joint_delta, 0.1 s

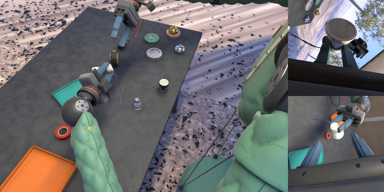R joints 54 36 -58 120 -87 61 -117, 616 71 326, -12 82 -57, -5 56 82, 70. L joints 4 44 -13 124 -70 49 56, 603 165 262, 23 -97 -10, 42 0 91, 27. Torso joints 766. Camera 195 592 816, 33 -55 -77, -85 -52 0

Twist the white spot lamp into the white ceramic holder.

R496520509510516504491500 L561529438484415493618473
